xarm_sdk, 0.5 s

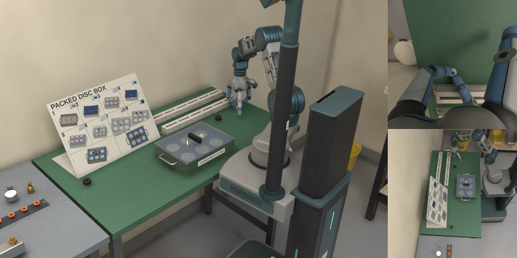R 475 -359 23, 0 0 -100, 76 65 0, 9, tips 0 -14 157, 124 0 138, 0 14 158, -124 0 138. Base. Camera -650 1221 1022, 57 -64 -51, -74 -67 0
arm.set_servo_cartesian([475.3, -359.5, 22.5, 179.8, 0.0, 130.2])
arm.set_gripper_position(48)
arm.move_thumb(0.0, -14.3, 157.4)
arm.move_index(124.1, 0.0, 137.9)
arm.move_middle(0.0, 13.7, 158.3)
arm.move_ring(-124.4, 0.0, 137.7)
base.move(0.0, 0.0, 0.0)

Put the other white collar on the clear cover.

arm.set_servo_cartesian([475.2, -359.6, 32.0, 179.8, 0.0, 130.2])
arm.set_gripper_position(3)
arm.move_thumb(0.0, -6.5, 153.6)
arm.move_index(116.0, 0.0, 145.6)
arm.move_middle(0.0, 1.0, 151.5)
arm.move_ring(-113.7, 0.0, 146.1)
